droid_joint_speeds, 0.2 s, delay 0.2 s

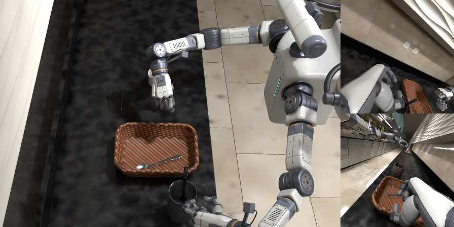R joints 67 17 -56 62 109 -81 -45, 458 34 144, -32 25 -91, 7 97 24, 12, tips 17 28 106, 17 66 108, 6 44 74, -10 40 66, -21 39 59. L joints 27 73 11 42 123 -93 0, 406 488 270, 19 -92 -35, -98 -21 2, 12, tips 17 -28 107, 17 -66 108, 6 -44 74, -10 -41 66, -21 -39 59. Torso joints 643. Camera 578 1192 1457, -6 -65 -75, -100 3 6

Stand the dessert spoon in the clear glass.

[0.12, -0.76, -0.31, -0.49, -0.43, 0.10, -0.51, 0.88, 0.000, 0.000, 0.000, 0.000, 0.000, 0.000, 0.000, 0.000, 0.000, 0.000, 0.000, 0.000, 0.000, 0.000, 0.000, 0.01, 0.00, 0.00, 0.00, 0.00, 0.00, 0.00, 0.87, 0.000, 0.000, 0.000, 0.000, 0.000, 0.000, 0.000, 0.000, 0.000, 0.000, 0.000, 0.000, 0.000, 0.000, 0.000, 0.000]
